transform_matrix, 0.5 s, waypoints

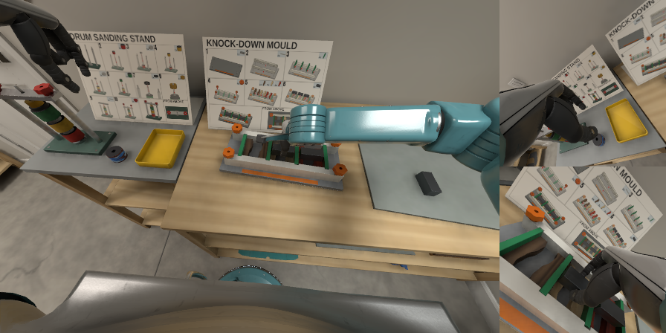R 522 -78 883, 2 2 -100, 99 -10 2, 17, tips 15 24 124, 15 68 125, 7 45 63. L 466 363 1125, 1 0 -100, -97 -25 -1, 26, tips 15 -18 124, 15 -76 125, 6 -43 74. Base. Camera 163 5 1293, 57 4 -82, 7 -100 0
right matrix: 0.104 0.994 0.023 0.522 0.994 -0.104 0.020 -0.078 0.022 0.021 -1.000 0.883; gripper: 0.017; thumb: 0.015 0.024 0.124; index: 0.015 0.068 0.125; middle: 0.007 0.045 0.063
left matrix: 0.246 -0.969 0.007 0.466 -0.969 -0.246 0.002 0.363 0.000 -0.008 -1.000 1.125; gripper: 0.026; thumb: 0.015 -0.018 0.124; index: 0.015 -0.076 0.125; middle: 0.006 -0.043 0.074
base: 0.000 0.000 0.000

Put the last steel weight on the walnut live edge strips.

right matrix: 0.095 0.995 0.023 0.521 0.995 -0.096 0.021 -0.084 0.023 0.021 -0.999 0.914; gripper: 0.025; thumb: 0.015 0.019 0.124; index: 0.015 0.075 0.125; middle: 0.006 0.044 0.073
left middle: 0.006 -0.043 0.073
